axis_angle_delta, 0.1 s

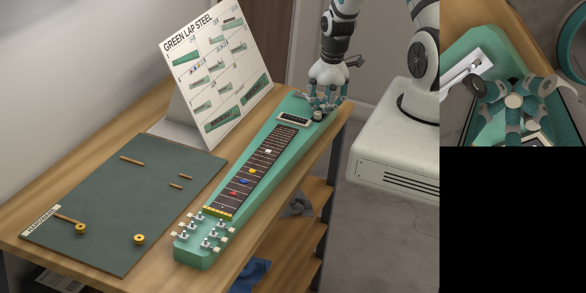R 383 -379 59, 6 -7 -100, 0 100 -7, 15, tips 0 -16 146, 16 -5 146, 9 13 145, -9 12 146, -14 -6 145. Base. Camera -56 1243 976, 35 -77 -54, -90 -44 4

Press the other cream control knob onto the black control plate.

position: 0.0 0.0 0.3; gripper: 1.5; thumb: 0.0 -0.1 0.0; index: 0.0 -0.1 0.0; middle: 0.0 0.1 0.0; ring: 0.0 0.1 0.0; little: -0.1 0.0 0.0
base: 0.0 0.0 0.0
